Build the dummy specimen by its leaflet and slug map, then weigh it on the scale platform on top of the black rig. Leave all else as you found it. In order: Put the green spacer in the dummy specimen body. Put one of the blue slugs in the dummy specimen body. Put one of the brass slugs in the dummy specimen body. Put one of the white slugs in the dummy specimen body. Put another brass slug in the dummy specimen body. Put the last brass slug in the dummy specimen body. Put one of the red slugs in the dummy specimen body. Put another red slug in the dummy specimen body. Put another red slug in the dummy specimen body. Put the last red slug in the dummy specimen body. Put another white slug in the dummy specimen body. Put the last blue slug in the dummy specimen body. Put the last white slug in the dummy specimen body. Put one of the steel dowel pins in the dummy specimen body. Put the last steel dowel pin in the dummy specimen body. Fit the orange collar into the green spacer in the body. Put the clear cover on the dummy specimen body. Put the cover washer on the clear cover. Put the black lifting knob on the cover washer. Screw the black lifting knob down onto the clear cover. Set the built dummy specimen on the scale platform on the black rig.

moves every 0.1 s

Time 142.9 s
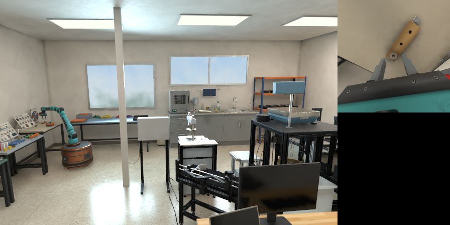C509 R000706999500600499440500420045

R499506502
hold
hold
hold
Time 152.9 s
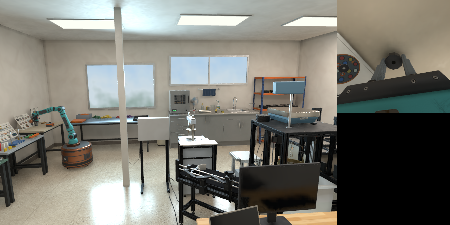C509 R000717999500600500598500481041

R547454506500476500500
R560463508500469500500
R568472509500465499500
R572478509500464499500
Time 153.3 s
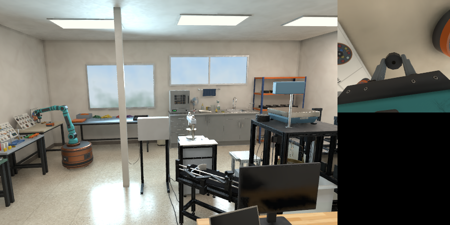C509 R000705999499600500599501511041

R573480509500463499500
R574480510500463499500
R574480510501462499500
R574480510501463499500
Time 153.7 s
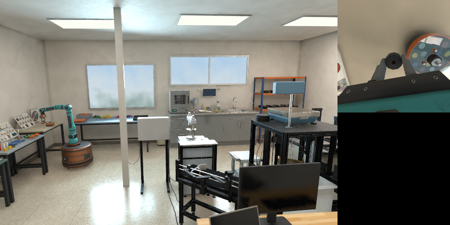C509 R000700999499600499589501545041

R573481510501463500500
R571483509500464499500
R559492508500470499500
R543501505500479499500
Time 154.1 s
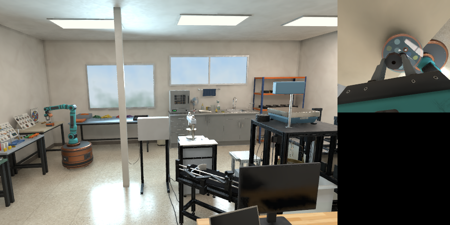C509 R000694999499600499565501576041

R524505503500488499500
hold
R505501501
hold
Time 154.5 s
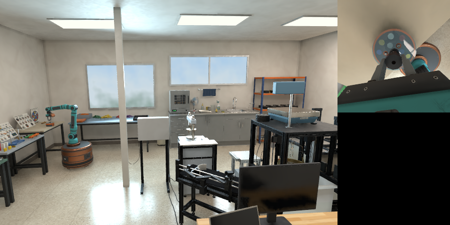C509 R000695999500600499553500585041

hold
R501499500
R501501500
R501504500
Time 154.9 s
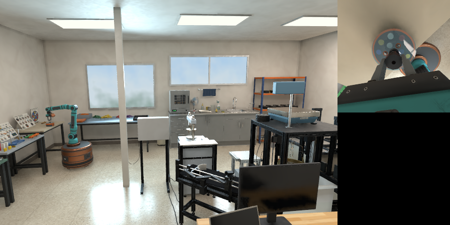C509 R000695999500600499553500585041

R501508500
R501511500
R501510500
hold
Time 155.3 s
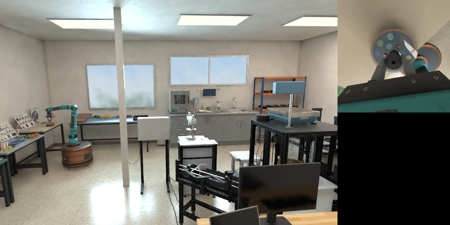C509 R000699999500600499553500585041

hold
hold
R501500500500512501500
R501500500500526501500
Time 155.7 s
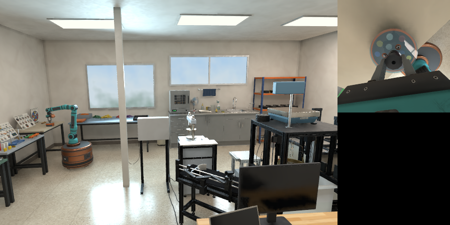C509 R000699999500600500557500582041

R501500500500545500500
R501500500500560500500
R501500500500569500500
R501500500500574500500
